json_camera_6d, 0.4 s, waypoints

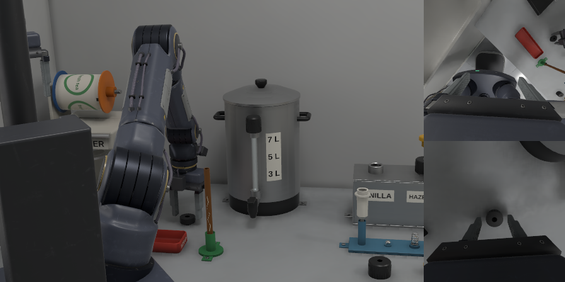R -65 187 1784, 4 96 29, 90 9 -43, 58. L -395 -94 1382, 5 96 29, 90 -17 40, 110. Base. Camera 732, -5 -95 -29
{"right": {"position": [-0.065, 0.187, 1.784], "rotation": [0.438, -0.280, 0.854, 0.898, 0.090, -0.431], "gripper": 0.058}, "left": {"position": [-0.395, -0.094, 1.382], "rotation": [-0.428, -0.245, 0.870, 0.902, -0.166, 0.398], "gripper": 0.110}, "base": [0.000, 0.000, 0.000]}

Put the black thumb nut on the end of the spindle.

{"right": {"position": [-0.064, 0.203, 1.788], "rotation": [0.439, -0.283, 0.853, 0.897, 0.092, -0.432], "gripper": 0.058}, "left": {"position": [-0.395, -0.094, 1.382], "rotation": [-0.428, -0.246, 0.870, 0.902, -0.166, 0.398], "gripper": 0.110}, "base": [0.000, 0.000, 0.000]}
